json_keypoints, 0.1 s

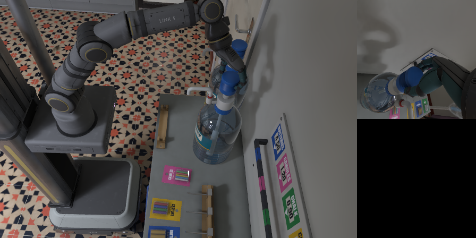R 586 -15 413, 0 0 -100, 73 -68 0, 47, tips 13 10 105, 20 70 106, 5 69 105. Base. Camera 407 -597 1010, 3 58 -81, 100 1 5
{"arm": {"points": [586.9, -14.7, 532.6, 561.9, 8.1, 412.7, 610.9, -37.4, 412.5], "thumb": [13.1, 10.3, 104.7], "index": [20.2, 70.2, 105.6], "middle": [5.1, 69.5, 105.2]}, "base": [0.0, 0.0, 0.000]}

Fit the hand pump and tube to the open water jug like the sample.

{"arm": {"points": [587.5, -20.1, 522.9, 568.1, -2.7, 402.9, 606.2, -38.0, 402.9], "thumb": [13.9, 33.1, 100.6], "index": [19.0, 58.8, 104.6], "middle": [5.1, 56.9, 102.5]}}
